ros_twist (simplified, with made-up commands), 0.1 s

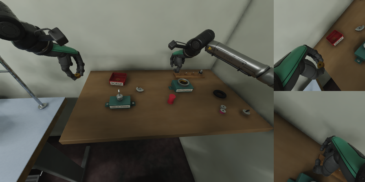R 662 -302 919, 4 2 -100, 100 -5 3, 16, tips 17 25 106, 17 69 108, 7 43 74, -10 40 66, -21 39 59. L 555 162 988, 0 1 -100, -93 37 0, 16, tips 15 -31 124, 24 -61 125, 6 -63 126, -10 -43 56, -22 -42 51. Base. Camera 178 -14 1230, 72 -13 -68, -15 -99 3

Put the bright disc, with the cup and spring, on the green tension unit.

right_twist: {linear: {x: -0.012, y: -0.236, z: 0.008}, angular: {x: 0.03, y: 0.03, z: -0.44}}
right_gripper: {position: 0.016}
right_thumb: {thumb_x: 0.000, thumb_y: 0.000, thumb_z: 0.000}
right_index: {index_x: 0.000, index_y: 0.000, index_z: 0.000}
right_middle: {middle_x: 0.000, middle_y: 0.000, middle_z: 0.000}
right_ring: {ring_x: 0.000, ring_y: 0.000, ring_z: 0.000}
right_little: {little_x: 0.000, little_y: 0.000, little_z: 0.000}
left_twist: {linear: {x: 0.000, y: 0.000, z: 0.000}, angular: {x: 0.00, y: 0.00, z: 0.00}}
left_gripper: {position: 0.001}
left_thumb: {thumb_x: 0.000, thumb_y: 0.000, thumb_z: 0.000}
left_index: {index_x: 0.000, index_y: 0.000, index_z: 0.000}
left_middle: {middle_x: 0.000, middle_y: 0.000, middle_z: 0.000}
left_ring: {ring_x: 0.000, ring_y: 0.000, ring_z: 0.000}
left_little: {little_x: 0.000, little_y: 0.000, little_z: 0.000}
cmd_vel: {linear: {x: 0.000, y: 0.000}, angular: {z: 0.00}}
